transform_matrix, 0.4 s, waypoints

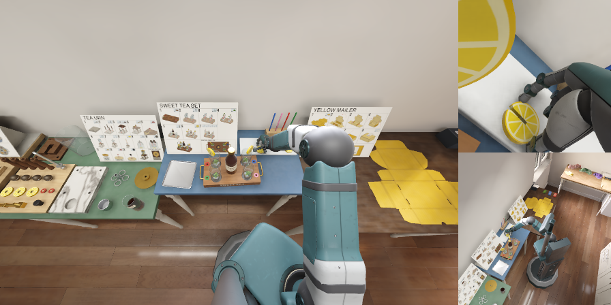R 497 446 27, 1 1 -100, 72 70 1, 21, tips -4 22 124, 35 70 126, 6 45 78. Base. Head 44 57. Camera -10 222 792, 38 38 -84, 70 -71 0
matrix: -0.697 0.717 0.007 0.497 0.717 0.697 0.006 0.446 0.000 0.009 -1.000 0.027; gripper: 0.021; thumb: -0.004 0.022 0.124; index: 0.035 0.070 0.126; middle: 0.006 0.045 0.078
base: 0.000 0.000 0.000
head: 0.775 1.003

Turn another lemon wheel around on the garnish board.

matrix: -0.697 0.717 0.007 0.497 0.717 0.697 0.005 0.446 -0.001 0.008 -1.000 0.027; gripper: 0.010; thumb: 0.004 0.021 0.124; index: 0.027 0.071 0.125
